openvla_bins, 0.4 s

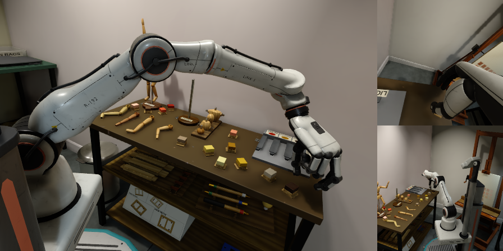R 374 159 667, -7 92 39, 57 36 -74, 50, tips 22 31 177, 33 103 178, 9 103 178, -14 57 94, -30 56 85. Base. Camera 450, 11 -90 -43

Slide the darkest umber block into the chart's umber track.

98 127 120 128 125 127 94 128 128 128 128 128 128 128 128 128 128 128 128 128 128 128 128 128 128
